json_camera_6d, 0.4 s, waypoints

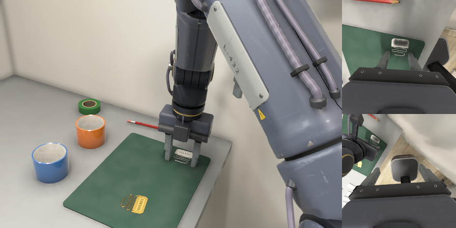R 188 -51 641, -9 85 52, 94 -10 32, 110. L 24 101 743, -9 85 52, 95 22 -20, 52. Camera 486, 9 -85 -52
{"right": {"position": [0.188, -0.051, 0.641], "rotation": [-0.321, -0.519, 0.792, 0.943, -0.098, 0.318], "gripper": 0.110}, "left": {"position": [0.024, 0.101, 0.743], "rotation": [0.289, -0.478, 0.829, 0.953, 0.222, -0.204], "gripper": 0.052}}

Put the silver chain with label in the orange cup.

{"right": {"position": [0.187, -0.050, 0.641], "rotation": [-0.321, -0.519, 0.792, 0.943, -0.098, 0.318], "gripper": 0.110}, "left": {"position": [0.023, 0.102, 0.743], "rotation": [0.289, -0.478, 0.829, 0.953, 0.222, -0.204], "gripper": 0.052}}
